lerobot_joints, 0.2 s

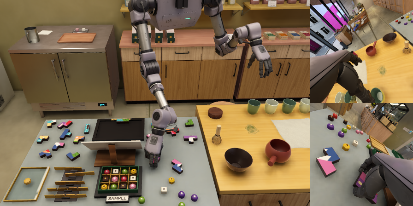R joints 23 0 45 -35 -44 62, 577 -332 16, 0 0 -100, 75 -66 0, 46, tips 15 16 124, 23 77 125, 5 77 126, -11 40 66, -27 38 59. L joints -1 22 137 17 -97 16, 419 321 311, 0 0 -100, -100 0 0, 96, tips 15 12 123, 26 -105 124, 5 -106 125, -16 -106 122, -40 -102 103. Torso joints 607. Base. Camera 1367 -635 953, -77 29 -57, 36 93 -1
{"right_j1.pos": 22.8, "right_j2.pos": 0.0, "right_j3.pos": 44.7, "right_j4.pos": -35.1, "right_j5.pos": -43.7, "right_j6.pos": 62.3, "right_grip.pos": 48, "right_thumb_x.pos": 15.1, "right_thumb_y.pos": 15.7, "right_thumb_z.pos": 124.3, "right_index_x.pos": 23.2, "right_index_y.pos": 76.5, "right_index_z.pos": 125.4, "right_middle_x.pos": 5.0, "right_middle_y.pos": 77.2, "right_middle_z.pos": 125.6, "right_ring_x.pos": -11.3, "right_ring_y.pos": 39.7, "right_ring_z.pos": 65.8, "right_little_x.pos": -27.1, "right_little_y.pos": 37.7, "right_little_z.pos": 59.2, "left_j1.pos": -0.8, "left_j2.pos": 21.6, "left_j3.pos": 136.9, "left_j4.pos": 16.7, "left_j5.pos": -97.0, "left_j6.pos": 15.7, "left_grip.pos": 100, "left_thumb_x.pos": 15.0, "left_thumb_y.pos": 12.0, "left_thumb_z.pos": 123.1, "left_index_x.pos": 25.9, "left_index_y.pos": -105.4, "left_index_z.pos": 124.4, "left_middle_x.pos": 5.0, "left_middle_y.pos": -106.2, "left_middle_z.pos": 125.3, "left_ring_x.pos": -16.1, "left_ring_y.pos": -106.3, "left_ring_z.pos": 121.7, "left_little_x.pos": -39.7, "left_little_y.pos": -102.0, "left_little_z.pos": 103.2, "t1.pos": 606.7, "forward.pos": 0.0, "left.pos": 0.0, "turn_left.pos": 0.0}

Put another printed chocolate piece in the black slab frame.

{"right_j1.pos": 22.8, "right_j2.pos": 0.0, "right_j3.pos": 44.7, "right_j4.pos": -35.1, "right_j5.pos": -43.8, "right_j6.pos": 62.3, "right_grip.pos": 32, "right_thumb_x.pos": 15.1, "right_thumb_y.pos": 21.3, "right_thumb_z.pos": 124.3, "right_index_x.pos": 23.4, "right_index_y.pos": 74.4, "right_index_z.pos": 125.4, "right_middle_x.pos": 5.0, "right_middle_y.pos": 74.2, "right_middle_z.pos": 124.6, "right_ring_x.pos": -11.3, "right_ring_y.pos": 40.7, "right_ring_z.pos": 64.8, "right_little_x.pos": -27.4, "right_little_y.pos": 37.8, "right_little_z.pos": 58.6, "left_j1.pos": -0.8, "left_j2.pos": 21.6, "left_j3.pos": 136.9, "left_j4.pos": 16.7, "left_j5.pos": -97.0, "left_j6.pos": 15.7, "left_grip.pos": 100, "left_thumb_x.pos": 15.0, "left_thumb_y.pos": 12.0, "left_thumb_z.pos": 123.1, "left_index_x.pos": 25.9, "left_index_y.pos": -105.4, "left_index_z.pos": 124.4, "left_middle_x.pos": 5.0, "left_middle_y.pos": -106.2, "left_middle_z.pos": 125.3, "left_ring_x.pos": -16.1, "left_ring_y.pos": -106.3, "left_ring_z.pos": 121.7, "left_little_x.pos": -39.7, "left_little_y.pos": -102.0, "left_little_z.pos": 103.2, "t1.pos": 606.7, "forward.pos": 0.1, "left.pos": 0.2, "turn_left.pos": 0.0}
